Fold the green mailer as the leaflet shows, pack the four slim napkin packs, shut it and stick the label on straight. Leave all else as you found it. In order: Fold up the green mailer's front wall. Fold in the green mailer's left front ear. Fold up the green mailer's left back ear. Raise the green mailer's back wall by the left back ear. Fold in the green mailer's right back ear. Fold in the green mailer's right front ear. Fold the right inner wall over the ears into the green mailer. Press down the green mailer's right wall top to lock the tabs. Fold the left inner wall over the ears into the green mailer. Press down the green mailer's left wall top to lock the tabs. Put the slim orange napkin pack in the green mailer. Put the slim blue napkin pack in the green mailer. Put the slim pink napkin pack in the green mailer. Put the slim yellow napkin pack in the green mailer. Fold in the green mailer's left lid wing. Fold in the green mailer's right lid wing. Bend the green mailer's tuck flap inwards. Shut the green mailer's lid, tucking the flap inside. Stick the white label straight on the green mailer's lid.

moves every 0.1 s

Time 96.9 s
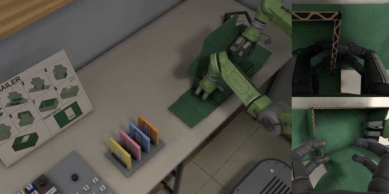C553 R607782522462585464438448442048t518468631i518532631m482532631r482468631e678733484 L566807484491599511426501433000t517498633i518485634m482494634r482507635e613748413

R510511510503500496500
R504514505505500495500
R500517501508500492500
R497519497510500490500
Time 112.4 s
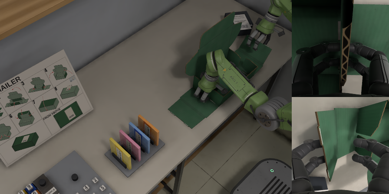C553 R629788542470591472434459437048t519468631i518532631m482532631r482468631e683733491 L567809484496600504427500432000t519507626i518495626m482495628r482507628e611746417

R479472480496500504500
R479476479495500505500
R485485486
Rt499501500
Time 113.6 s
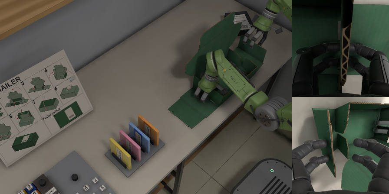C553 R621779535465588467436452440048t518468631i518532631m482532631r482468631e682730489 L567809484496600504427500432000t519507626i518495626m482495628r482507628e611746417

R487494488499500502500t501501499
R476488477497499503500
R470488472497499503500t501501500
R471491472498500502500
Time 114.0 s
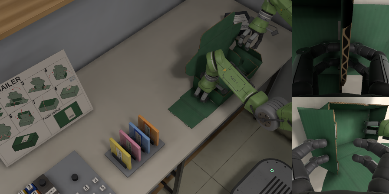C553 R612775526462585464438448441047t519469630i518532631m482532631r482467631e680729487 L567809484496600504427500432000t519507626i518495626m482495628r482507628e611746417

R471496472t500500501
R472501474
R478508479
R485510486r500501500
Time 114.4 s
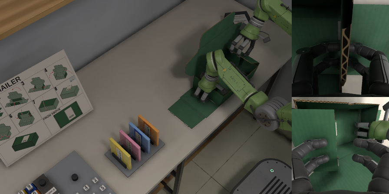C553 R601776516462585464439447441047t519469631i518532631m482532631r482468631e677730483 L567809484496600504427500432000t519507626i518495626m482495628r482507628e611746417

R493511493t499499500r500501500
R499511498
R507510506
R513510512t500499500
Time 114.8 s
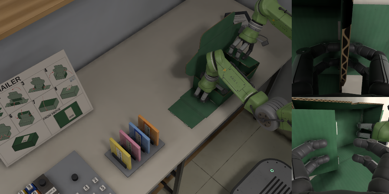C553 R602780517462585464439447441047t518469631i518532631m482532631r482469631e677732482 L567809484496600504427500432000t519507626i518495626m482495628r482507628e611746417

R516508516500500499500r500499500
R516507515501500499500
R510504509t500499500
R504502503
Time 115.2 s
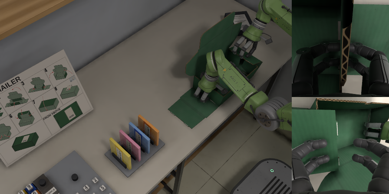C553 R608782522462585464438448441048t518468630i518532631m482532631r482469630e679732484 L567809484496600504427500432000t519507626i518495626m482495628r482507628e611746417

hold
hold
R507491507t500499501
R515482515499500501500r500499501e503494509
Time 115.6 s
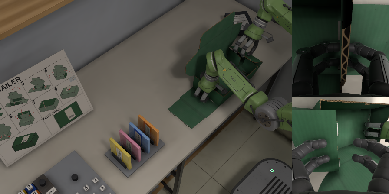C553 R610780524462585464438448441048t518468631i518532631m482532631r482468630e679732485 L567809484496600504427500432000t519507626i518495626m482495628r482507628e611746417

R522479522498500502500e505492513
R526482526498500502500e506491516
R531488531498500501500t500501500
R535494533498500501500
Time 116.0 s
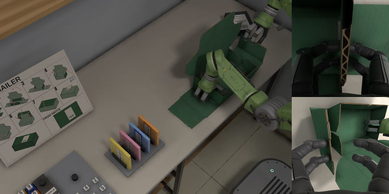C553 R621773536460583462440445443048t518468631i518532631m482532631r482468631e682728491 L567809484496600504427500432000t519507626i518495626m482495628r482507628e611745417

R535499533498500501500
R532502531499500501500
R525505525
R518507517500500500500
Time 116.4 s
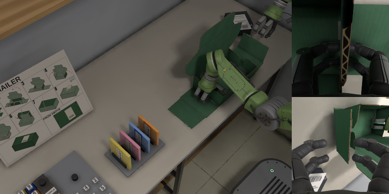C553 R634775548458582460441442444048t518468631i518532631m482532631r482468631e685725499 L567809484496600504427500432000t519507626i518495626m482495628r482507628e611745417

R509505508
hold
R499500499
hold
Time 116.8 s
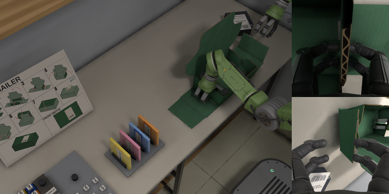C553 R636775549458582460441443444048t518468631i518532631m482532631r482468631e686725501 L567809484496600504427500432000t519507626i518495626m482495628r482507628e611745417

R500502500
R502514501
R504526501
R502535499
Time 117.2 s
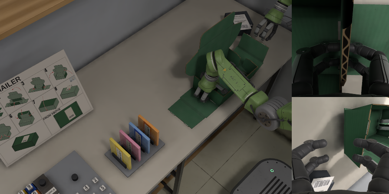C553 R637783549459582460441442444048t518468631i518532631m482532631r482468631e686727501 L567809484496600504427500432000t519507626i518495626m482495628r482507628e611745417

R497535496
R490524490
R483510483
R474495474
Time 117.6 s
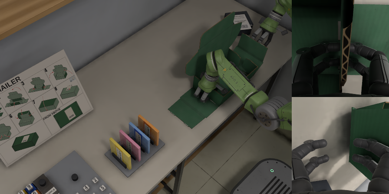C553 R632791545459582460441443444048t518468631i518532631m482532631r482468631e686732499 L567809484496600504427500432000t519507626i518495626m482495628r482507628e611745417

R467485469
R467484469501500500500
R471489472501500499500m500500499
R473495474502500498500
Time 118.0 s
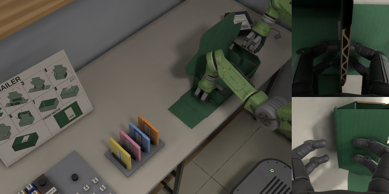C553 R619786532460583462440445443048t518468631i518532630m482532630r482468631e683733490 L567809484496600504427500432000t519507626i518495626m482495628r482507628e611745417

R474499476503500497500
R478505479504500495500
R483508484505500494500
R490506490i500501501m500500501
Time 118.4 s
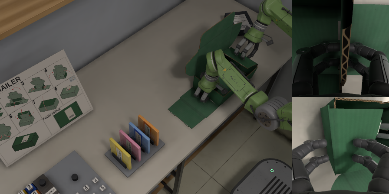C553 R611788525466588467436453439047t518468631i518531630m482532630r482468631e680734485 L567809484496600504427500432000t519507626i518495626m482495628r482507628e611745417

R496503496
hold
hold
hold
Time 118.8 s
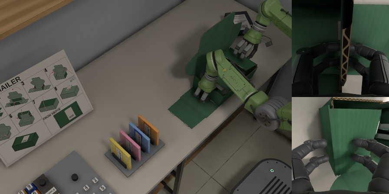C553 R611788524466588467436452439048t518468631i518532631m482532631r482468631e679735484 L567809484496600504427500432000t519507626i518495626m482495628r482507628e611745417

R498501499503500497500
R496504498506500494500i500501501
R494509497509500490500
R494515496511500488500e491507493 Le502502497
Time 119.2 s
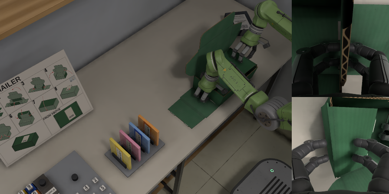C553 R609791524475594476432465435048t518468631i518532631m482532631r482468631e677735483 L567809484496600504427500432000t519507626i518495626m482495628r482507628e611745417

R495517495512500488500i500501500e494506495 Le502507497
R496517495511500488500
R498516497510500489500
R499514499509500491500i500500499
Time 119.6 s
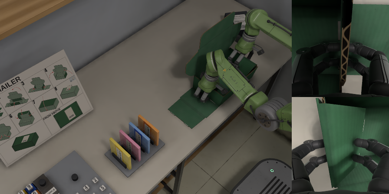C553 R608797523490599490428486432049t518468631i518533631m482532630r482467631e673736480 L567809484496600504427500432000t519507626i518495626m482495628r482507628e611746417

R500513499507500493500r500501499
R500511499505500495500t500500499i500499500
R500508499
hold
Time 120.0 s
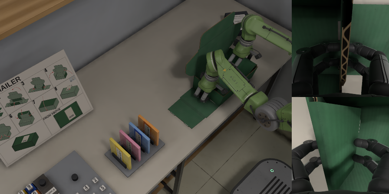C553 R608801523496600496428494431049t518468630i518532631m482532631r482468630e672737479 L567809484496600504427500432000t519507626i518495626m482495628r482507628e611746417

hold
hold
R503506502501500498500t500508499i500487496m500487496r500513496
R505511504503500497500t500517495i500475489m500475489r500525489
R506513505503500497500t500522491i500468482m500468482r500531483
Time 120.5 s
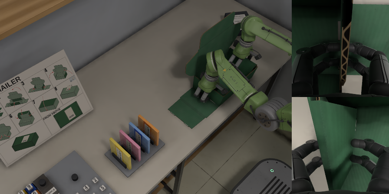C553 R610803524498600498428497431031t518475629i518522627m482522627r482476627e672738479 L567809484496600504427500432000t519507626i518495626m482495628r482507628e611746417

R506511505502500498500t500515494i500478488m500478488r500524488
R503508502t500515495i500484495m500484495r500523491
R502506501i500488499m500488499r500520494
hold
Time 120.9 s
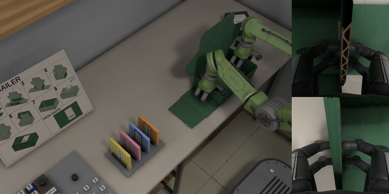C553 R612804526500600501427500431007t518487626i518509622m482510623r482487624e672738479 L567809484496600504427500432000t519507626i518495626m482495628r482507628e611746417

R501509500t500510495i500485494m500485493r500519491
Ri500485492m500484491r500519490
hold
hold
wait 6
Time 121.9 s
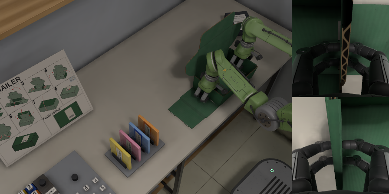C553 R612804526499600501427500431006t518487626i518510624m482510624r482487625e672739479 L567809484496600504427500432000t519507626i518495626m482495628r482507628e610746417

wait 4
Rt500505497i500492496m500491496r500510495
Rt500499500i500499500m500499500r500501500
Ri500501500m500501500r500500501
Rt500498500r500499500
Rt500498500i500502500m500502500r500498500
